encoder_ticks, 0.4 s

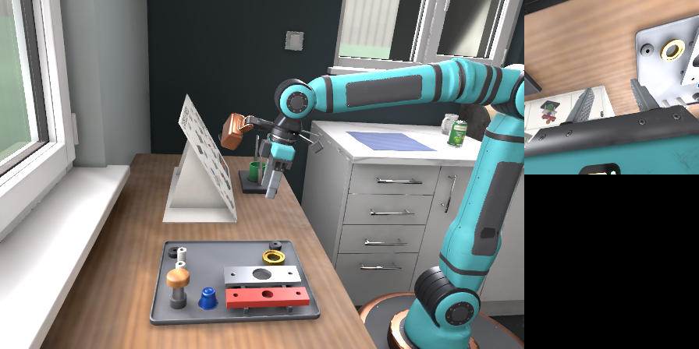R joints 5 -9 109 0 69 -4, 606 -44 120, 18 -1 -98, 2 100 0, 66. Camera 784 800 473, -17 -92 -35, -98 16 8
2103,1951,3286,2052,2833,2007,66

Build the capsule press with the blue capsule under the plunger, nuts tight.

1969,2004,3271,2039,2856,2146,63
